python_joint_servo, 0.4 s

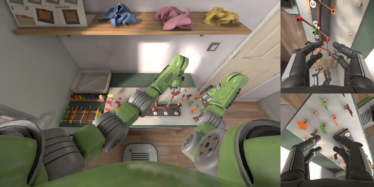R joints 43 15 45 47 140 138 -56, 488 -505 1027, 13 17 -98, -81 59 0, 34, tips 19 -25 146, 18 25 147, -18 25 146, -18 -25 146. L joints -43 50 18 39 146 123 2, 515 -264 1092, -2 -18 -98, 100 -2 -2, 27, tips 18 22 146, 18 -22 146, -18 -21 146, -18 21 146. Torso joints 847. Base. Head 0 57. Camera 104 -6 1681, 54 0 -84, 0 -100 0
right.servo_j([0.749, 0.260, 0.790, 0.823, 2.445, 2.415, -0.970])
right.gripper.move(0.034)
right.move_thumb(0.019, -0.025, 0.146)
right.move_index(0.018, 0.025, 0.147)
right.move_middle(-0.018, 0.025, 0.146)
right.move_ring(-0.018, -0.025, 0.146)
left.servo_j([-0.754, 0.865, 0.307, 0.674, 2.550, 2.147, 0.029])
left.gripper.move(0.027)
left.move_thumb(0.018, 0.022, 0.146)
left.move_index(0.018, -0.022, 0.146)
left.move_middle(-0.018, -0.021, 0.146)
left.move_ring(-0.018, 0.021, 0.146)
torso.move(0.847)
base.move(0.000, 0.000, 0.000)
head.move(0.000, 0.995)

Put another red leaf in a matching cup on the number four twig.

right.servo_j([0.750, 0.263, 0.788, 0.822, 2.447, 2.413, -0.970])
left.servo_j([-0.600, 0.480, 0.617, 0.897, 2.433, 2.427, -0.305])
head.move(-0.001, 0.996)
